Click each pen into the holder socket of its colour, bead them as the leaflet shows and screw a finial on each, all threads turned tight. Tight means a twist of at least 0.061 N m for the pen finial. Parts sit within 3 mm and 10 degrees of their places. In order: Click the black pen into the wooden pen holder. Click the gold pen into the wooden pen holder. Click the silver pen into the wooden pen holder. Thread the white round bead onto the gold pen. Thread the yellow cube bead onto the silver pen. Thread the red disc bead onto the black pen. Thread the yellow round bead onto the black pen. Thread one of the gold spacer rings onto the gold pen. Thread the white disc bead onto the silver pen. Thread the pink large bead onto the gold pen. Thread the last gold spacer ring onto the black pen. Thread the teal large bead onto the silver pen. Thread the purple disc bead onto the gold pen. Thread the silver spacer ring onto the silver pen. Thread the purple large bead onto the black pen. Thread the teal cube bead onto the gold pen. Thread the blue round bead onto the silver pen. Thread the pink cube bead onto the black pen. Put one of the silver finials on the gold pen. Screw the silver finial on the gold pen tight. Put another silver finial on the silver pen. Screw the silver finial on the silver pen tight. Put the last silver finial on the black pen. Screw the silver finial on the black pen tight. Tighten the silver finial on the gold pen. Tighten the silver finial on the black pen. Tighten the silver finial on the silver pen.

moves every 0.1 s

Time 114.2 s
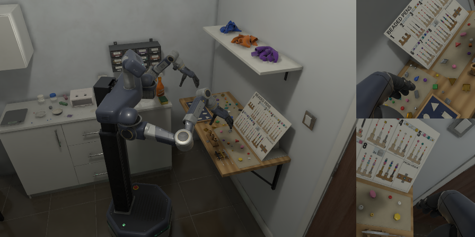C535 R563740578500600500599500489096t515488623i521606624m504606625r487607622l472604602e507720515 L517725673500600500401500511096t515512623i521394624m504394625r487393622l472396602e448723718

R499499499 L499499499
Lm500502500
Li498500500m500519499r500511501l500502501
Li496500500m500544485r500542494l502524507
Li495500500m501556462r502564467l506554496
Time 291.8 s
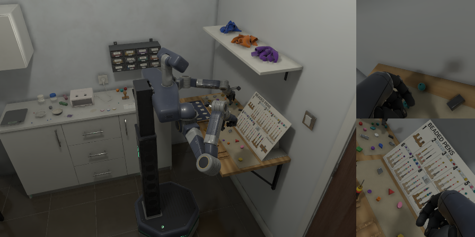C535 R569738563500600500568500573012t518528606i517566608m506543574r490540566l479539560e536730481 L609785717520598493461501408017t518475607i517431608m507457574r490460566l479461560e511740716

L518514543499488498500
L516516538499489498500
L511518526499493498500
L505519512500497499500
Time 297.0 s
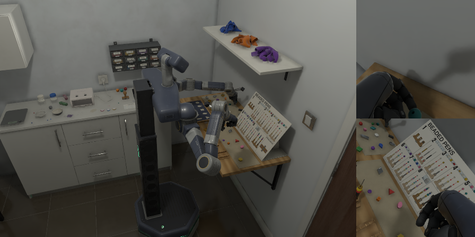C535 R569738563500600500568500573012t518528606i517566608m506543574r490540566l479539560e536730481 L616793725523597493468501405006t518469606i518439608m507456568r490459561l478459555e516743712

L474485455499514500500e477502512
L475485454499515501500e480500510
L475486453500516501500e483499508
L475485454500516500500e485499507
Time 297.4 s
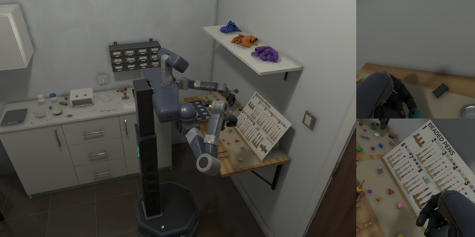C535 R569738563500600500568500573012t518528606i517566608m506543574r490540566l479539560e536730481 L606787704521597488448501415006t518469606i518439608m507456568r490459561l478459555e507743717

L475485454499517501500e487499506
L475485454499518501500e491497504
L476485454499518500500e493496503
L475485454500518500500e495496503
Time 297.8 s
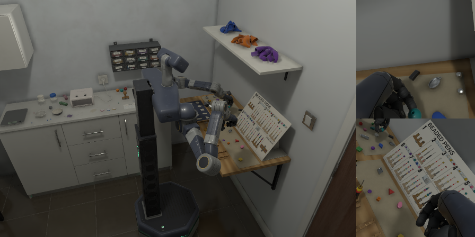C535 R569738563500600500568500573012t518528606i517566608m506543574r490540566l479539560e536730481 L595780684517597483428501431006t518469606i518439608m507456568r490459561l478459555e502742719

L475485453500518501500e499496502
L475485454499518501500e502495501
L476485454499518500500e505494500
L476485454500518500500e509494499
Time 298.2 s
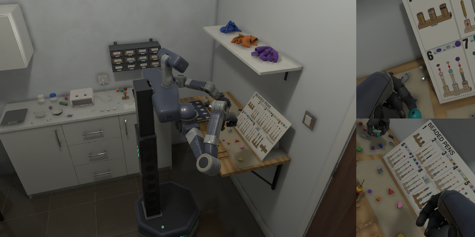C535 R569738563500600500568500573012t518528606i517566608m506543574r490540566l479539560e536730481 L584774664512597479412500453006t518469606i518439608m507456568r490459561l478459555e502740720

L476485454500517500500e513493498
L476485455499516500500
L476485454499516501500
L475485454500516501500
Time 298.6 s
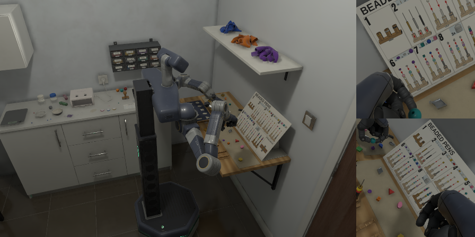C535 R569738563500600500568500573012t518528606i517566608m506543574r490540566l479539560e536730481 L574767643506597477403500477006t518469606i518439608m507456568r490459561l478459555e510737718

L475485454500515500500e529489488
L475486455500514500500e531488486
L477486458500513500500e532489482
L480488463499511500500e529491479
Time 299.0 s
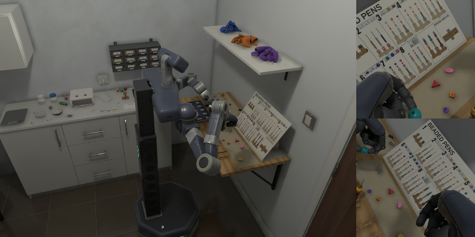C535 R569738563500600500568500573012t518528606i517566608m506543574r490540566l479539560e536730481 L563761624501597476400501498006t518469606i518439608m507456568r490459561l478459555e524732711

L485494473499507501500e521494484
L490499483500504500500
L495501493500502500500
hold
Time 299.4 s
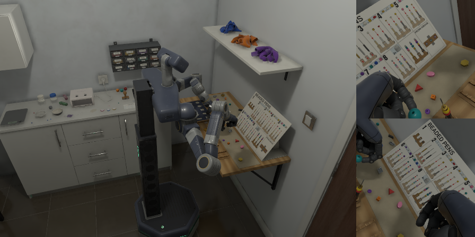C535 R569738563500600500568500573012t518528606i517566608m506543574r490540566l479539560e536730481 L559760615499597476400500506006t518469606i518439608m507456568r490459561l478459555e531730705

L499500501
hold
hold
hold
L500501501
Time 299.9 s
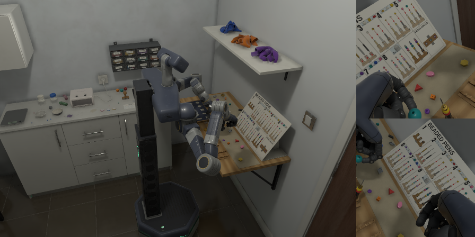C535 R569738563500600500568500573012t518528606i517566608m506543574r490540566l479539560e536730481 L559760615499597476400500506006t518469606i518439608m507456568r490459561l478459555e531730705

L501504501
L501504501
L499504501
L498504501
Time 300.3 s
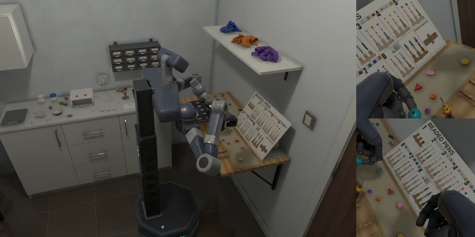C535 R569738563500600500568500573012t518528606i517566608m506543574r490540566l479539560e536730481 L559762615498597476400500506006t518469606i518439608m507456568r490459561l478459555e530731706

L499504500
L499504500
L499504500
L499503501
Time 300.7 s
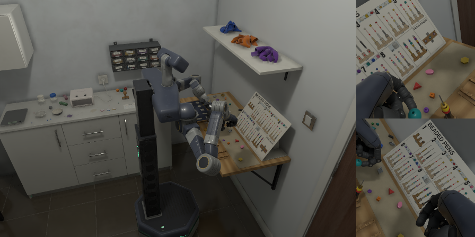C535 R569738563500600500568500573012t518528606i517566608m506543574r490540566l479539560e536730481 L559764615498597476400500506006t518469606i518439608m507456568r490459561l478459555e529733706

L499503501
L498505500
L498507500
L498511501
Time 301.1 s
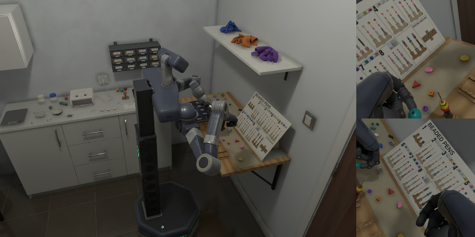C535 R569738563500600500568500573012t518528606i517566608m506543574r490540566l479539560e536730481 L559767615499597476400500506006t518469606i518439608m507456568r490459561l478459555e529734706

L499513501
L499514500
L499514500e496506503
L499510501
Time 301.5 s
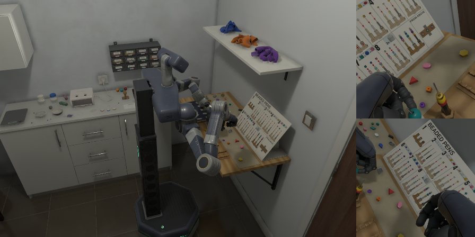C535 R569738563500600500568500573012t518528606i517566608m506543574r490540566l479539560e536730481 L559773615499597476400500506006t518469606i518439608m507456568r490459561l478459555e527738706

L499505501
hold
hold
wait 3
L499500501
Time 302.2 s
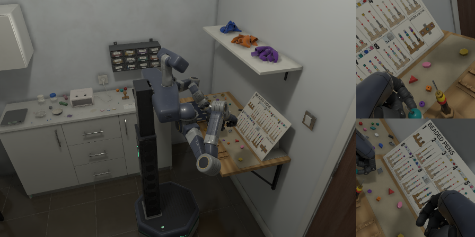C535 R569738563500600500568500573012t518528606i517566608m506543574r490540566l479539560e536730481 L559774615499597476400500506006t518469606i518439608m507456568r490459561l478459555e526738707

hold
hold
Li500502499
Li500501500
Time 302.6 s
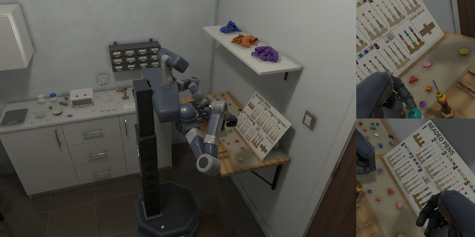C535 R569738563500600500568500573012t518528606i517566608m506543574r490540566l479539560e536730481 L559774615499597476400500506006t518469606i518439608m507456568r490459561l478459555e526738707

Lt500501500i500499500
Lt500503501i500498500
Lt500504501i500496500
Lt499505500i499496500
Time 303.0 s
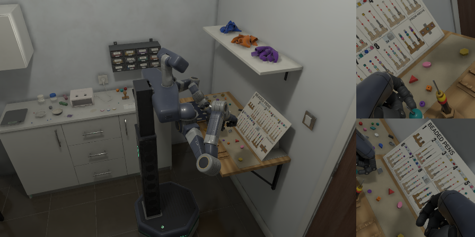C535 R569738563500600500568500573012t518528606i517566608m506543574r490540566l479539560e536730481 L559774616499597476400500506011t518473607i518436608m507456568r490459561l478459555e526738707

Lt499503500i499494500m500500503r500500502l500500502
Lm500500504l500501503
Lm500500505
Lr500500502l501501502
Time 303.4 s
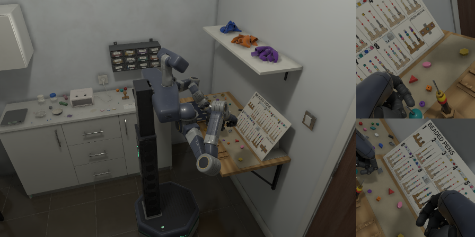C535 R569738563500600500568500573012t518528606i517566608m506543574r490540566l479539560e536730481 L559774616499597476400500506016t517475607i517431608m507457573r490459563l478460558e526738707

Lr500500502
hold
Lr500500502l500500501
Lm500500501r500501501
Lr500501501
R499500501t500499500i500501500 L499498500
R500505506500498500500 L498491500
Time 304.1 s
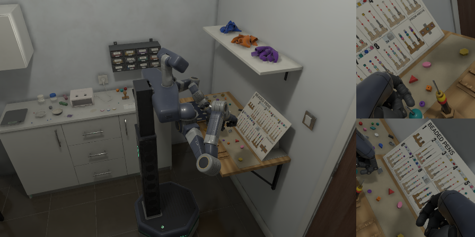C535 R569738563500600500568500573012t518527606i517567608m506543574r490540566l479539560e536730481 L559774615499597476400500506016t517475607i517431608m507457574r490460566l479461560e526738707

R501511512500496500500 L498482502
R504519519500493500500 L496473507501501500500
R506525526500489500500 L493467515502502500500e495478509
R507530531500486499500 L486473529504503499500e477482522
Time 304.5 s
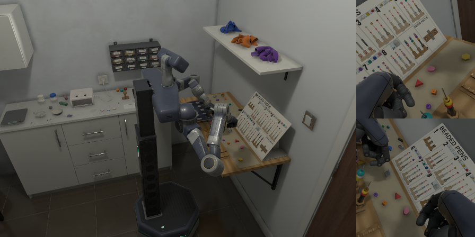C535 R571746571499600500560501580014t518527606i517567608m506543574r490540566l479539560e543735485 L558763619499597478400500507016t517475607i517431608m507456574r490460566l479461560e526732709

R507533534500484499500 L481483542506504499500e458492531
R506533535500483499500 L478488548507505499500e445498532
R507532534501482499500 L478490549507506499500e436503528
R507532533501482500500 L478490548507506499500e432506520
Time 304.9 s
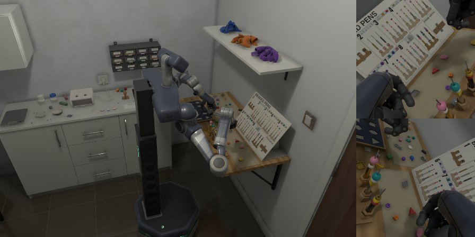C535 R575761586499600500537500593014t518527606i517567608m506543574r490540566l479539560e552744493 L549756639499599487401501514016t517475607i517431608m507456574r490460566l479461560e503730722

R507532532500483500500 L479491546508505500500
R508533532500483499500 L480491543507505500500
R509533532501482499500 L483492539505504500500
R509534534501482499500e518511526 L487494530504503500500
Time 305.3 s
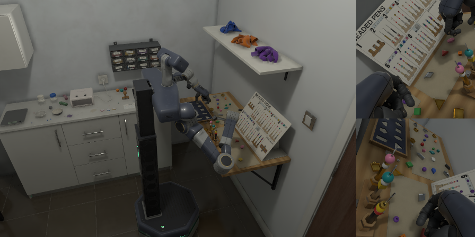C535 R578775600499600500511501599014t518527606i517567608m506543574r490540566l479539560e560750504 L541753658500600497402501521016t517475607i517431608m507456574r490460566l479461560e476736724

R508535534501484499500 L491496521503502500500
R507534528500487499500 L495498510
R506532521500489500500
R503526512501494500500
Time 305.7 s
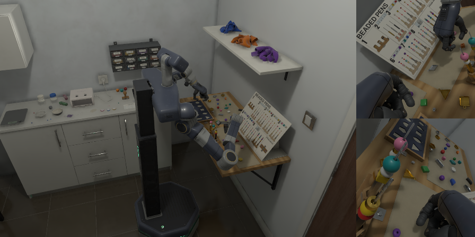C535 R581790613499600499490501599014t518527606i517567608m506543574r490540566l479539560e566755516 L539752664500600499403500523016t517475607i517431608m507456574r490460566l479461560e469738723

R500519504
R499510500 L499499499
hold
hold
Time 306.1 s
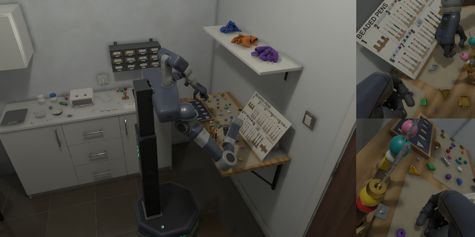C535 R582796615499600500488500599014t518527606i517567608m506543574r490540566l479539560e564758517 L539752664500600500403500523016t517475607i517431608m507456574r490460566l479461560e469738723

R500499499
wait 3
R500499498 L499500498
hold
hold
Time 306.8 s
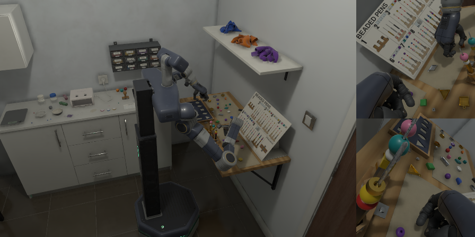C535 R582796614499600500489500599014t518527606i517567608m506543574r490540566l479539560e564758516 L539752664500600500403500523016t517475607i517431608m507456574r490460566l479461560e470738723

R499499500
hold
R498501500
R497503500
R495506500e499500499
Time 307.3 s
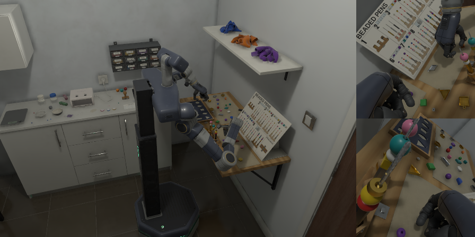C535 R581796614499600500488500599014t518527606i517567608m506543574r490540566l479539560e564758517 L539752664500600500403500523016t517475607i517431608m507456574r490460566l479461560e470738723

R494509501500500499500
R494512501
R494513501
R497512500
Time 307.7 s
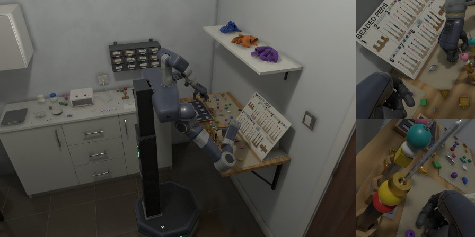C535 R579801615500600500488500599014t518527606i517567608m506543574r490540566l479539560e563760516 L539752664500600500403500523016t517475607i517431608m507456574r490460566l479461560e469738723

R498509500
R499505500
hold
hold
R500500498t499504500i500496501
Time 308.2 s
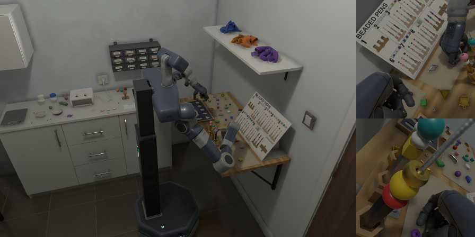C535 R579804615500600500488500599013t518527606i517567607m506543574r490540566l479539560e562761517 L539752664500600500403500523016t517475607i517431608m507456574r490460566l479461560e469738723

Rt499505500
Rt500505500i501496501
R500501499i501495500
Ri500495500
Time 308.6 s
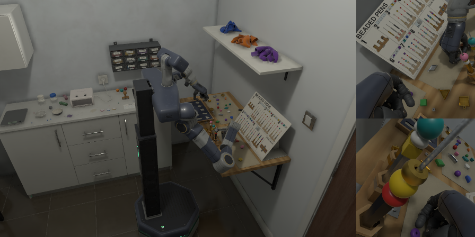C535 R579804615500600500488500599006t517532606i518563608m506543574r490540566l479539560e562761516 L539752664500600500403500523016t517475607i517431608m507456574r490460566l479461560e469738723

Rt500501500i500495500
Rt500502500i500496500
Rt500503500i500498500
Rt500500499l500500499
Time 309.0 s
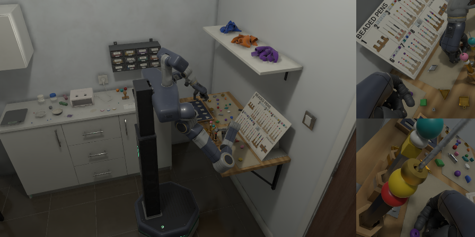C535 R579804615500600500488500599003t517533607i518559608m506543574r490540566l479539560e562761516 L539752664500600500403500523016t517475607i517431608m507456574r490460566l479461560e470738723

Rt501502498i501497498m500500498r500500498l500500498
Ri501496498m500500497r500500497l501500497
Rt501504498i501495498m500500497r500500497
Rm500500497r500500497l501501497 L499499499
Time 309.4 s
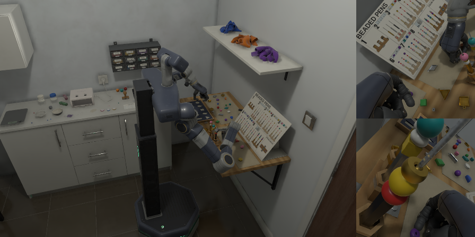C535 R579804615500600500488500599002t518534606i519558607m506543571r490540563l479539557e562761516 L539752664500600500403500523016t517475607i517431608m507456574r490460566l479461560e470738723

Rm500500497r500500497
Rm500500497r500500497l500500498
R499500499t500503499m500500497r500500497l500500498
Rm500500497l500500498
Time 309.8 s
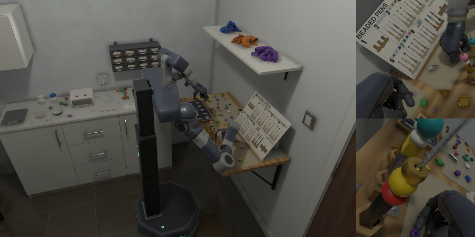C535 R579804615500600500488500599002t518534606i519558607m506543567r491540560l479539554e562761516 L539752664500600500403500523016t517475607i517431608m507456574r490460566l479461560e470738723

Rm500500497r500501497l500501498
hold
R499499499m500501498l500501498
R499493499
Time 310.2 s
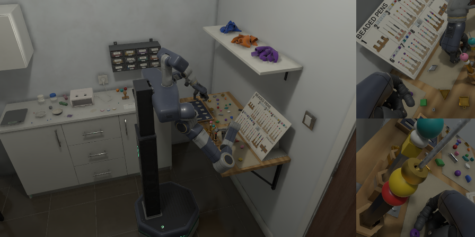C535 R579804615500600500488500599002t518534606i519558607m506544564r491540557l479540552e562761516 L539752664500600500403500523016t517475607i517431608m507456574r490460566l479461560e470738723

R499484500r499501499l500501499
R497472501500503500500
R493463502500506500500e511485499
R489457505500510500500m500501499r500502499e513482501
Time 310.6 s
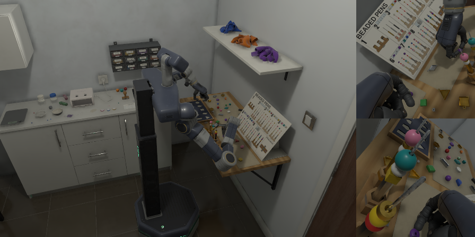C535 R578793615500600500493500600002t518534606i519558607m506544564r490541557l478541551e565757516 L539752664500600500403500523016t517475607i517431608m507456574r490460566l479461560e470738723

R486454506500514500500e515481505
R485452507500516500500e517479508
R484452508500516500500e520476513
R480454509500516500500e522472519
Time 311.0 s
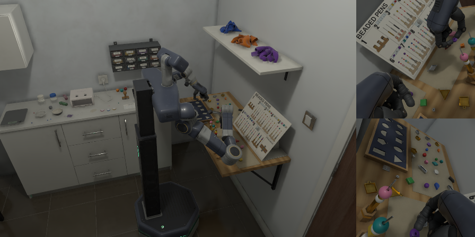C535 R572772619500600500516500599003t518534606i519558607m506545563r490543556l478541551e572747520 L539752664500600500403500523016t517475607i517431608m507456574r490460566l479461560e470738723

R476459511500516500500e523470525
R472471513500514500500
R470485514500511501500
R476496512500507501500
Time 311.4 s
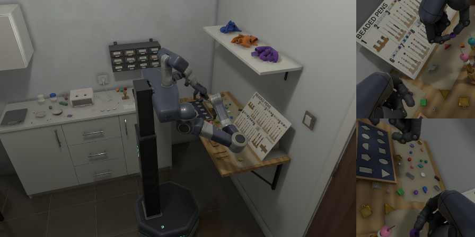C535 R560759624500600500536500593003t518534606i519558607m506545563r490543556l478541551e581736533 L539752664500600500403500523016t517475607i517431608m507456574r490460566l479461560e470738723

R484503507500504500500
R492504502
hold
hold
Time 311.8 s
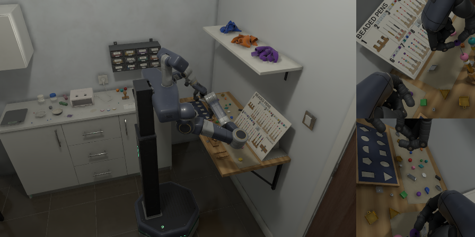C535 R556760626500600500539500592003t518534606i519558607m506545563r490543556l478541551e582736537 L539752664500600500403500523016t517475607i517431608m507456574r490460566l479461560e470738723

hold
R499503500
R498506500
R498506499
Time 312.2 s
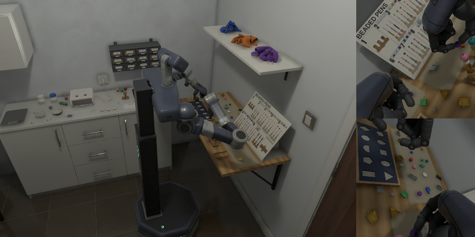C535 R556762626500600499539500592003t518534606i519558607m506545563r490543556l478541551e582737537 L539752664500600500403500523016t517475607i517431608m507456574r490460566l479461560e470738723

R499505499
R499504499
R499503499
R499503499
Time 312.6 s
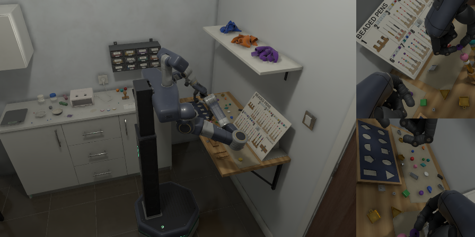C535 R556764627500600500539500592003t518534606i519558607m506545563r490543556l478541551e581738537 L539752664500600500403500523016t517475607i517431608m507456574r490460566l479461560e470738723

R500504499
R500505499
R499507499
R499511499
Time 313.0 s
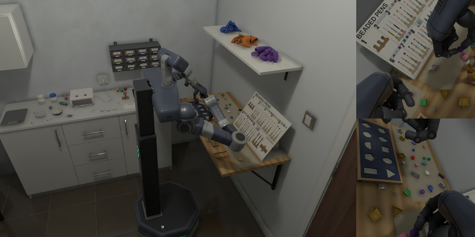C535 R556766627500600499539500592003t518534606i519558607m506545563r490543556l478541551e581740536 L539752664500600500403500523016t517475607i517431608m507456574r490460566l479461560e470738723

R499512499
R499507499
R499502499
hold
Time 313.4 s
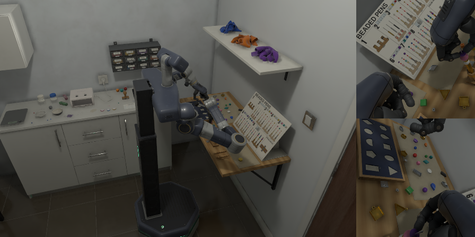C535 R556770627500600500539500592003t518534606i519558607m506545563r490543556l478541551e580742535 L539752664500600500403500523016t517475607i517431608m507456574r490460566l479461560e470738723

hold
Rt500502499
Rt500501500i500499500
Rt500499500i500501500
Rt500498500i500502500
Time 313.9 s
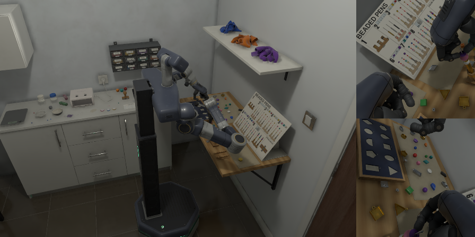C535 R556770627500600500539500592003t518533606i518559608m506545563r490543556l478541551e580742535 L539752664500600500403500523016t517475607i517431608m507456574r490460566l479461560e470738723

Rt500496501i500504500
Rt500495501i499505500
Rt500496500i499506500m500499505r500500503l500500503
Rm500498507r500499504l500499503
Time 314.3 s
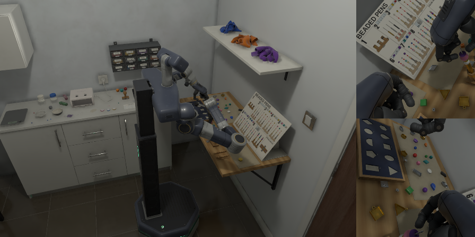C535 R556770627500600500539500592011t518528607i518564608m506545564r490543556l478541552e580742535 L539752664500600500403500523016t517475607i517431608m507456574r490460566l479461560e470738723

Rm500498507r500498507l501498506
Rm500500506r500499504
Rm500500505r500501503l500500503
Rr500500502l500500502
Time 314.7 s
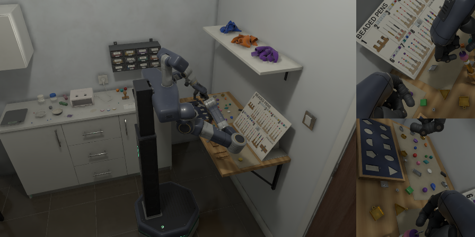C535 R556770627500600500539500592012t518528606i518566608m506543572r490541563l479539557e580742535 L539752664500600500403500523016t517475607i517431608m507456574r490460566l479461560e470738723

Rl500500502
Rt499499500
Rr500499502
R499498499 L500500499t501496500i501504500
R499492499e503493499 L502504499500498500500t500497499i500503499m500500499r500500499l500500499
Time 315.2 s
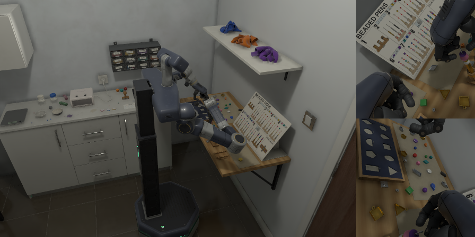C535 R556769627500600500539500592013t517527606i518566608m506543574r490540566l479539559e580742535 L539752664500600500403500523014t517473607i517433608m507456574r490460566l479461560e470738723

R500484497 L504509500500495500500i500503500m499500500r499500500l501500500
R502478487500502500500 L507514501500491499500t500499499i500502499m500500499l500500499e500501499
R503477475500504500500 L509518501500487499500t500499500i500501500m500500501r500500501l500500501
R506482462500506500500 L510520501501485500500t501500500i500502499m500500499r501500500l500500499
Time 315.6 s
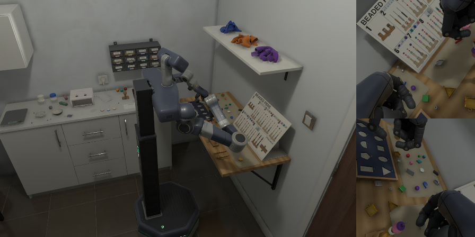C535 R557760619501600500543500590013t517527606i518566608m506543574r490540566l479539559e580737532 L543759665500600499400500507010t517471606i518435607m506457574r490460566l478461560e470739723

R508489453500507500500 L511521501501483500500t500501500i500500501m500500501l501500500
R509493449500508501500e474507447 L512520501500483500500t500500501
R509493448500509501500e467507447 L511519501500483499500i500499500l500500501
R509492448500509500500e461510451 L510520502501482499500r499500500
